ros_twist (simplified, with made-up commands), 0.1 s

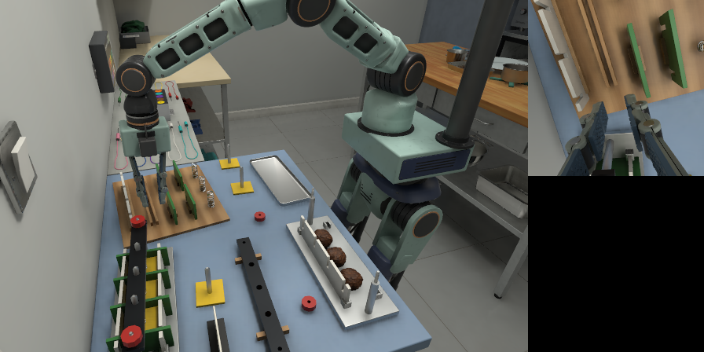R 659 34 104, 5 0 -100, -99 -9 -5, 26. Base. Camera 615 760 586, -25 -81 -53, -96 30 1

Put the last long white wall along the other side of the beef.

twist: {linear: {x: 0.152, y: -0.136, z: -0.009}, angular: {x: 0.00, y: 0.00, z: 0.00}}
gripper: {position: 0.026}
cmd_vel: {linear: {x: 0.000, y: 0.000}, angular: {z: 0.00}}
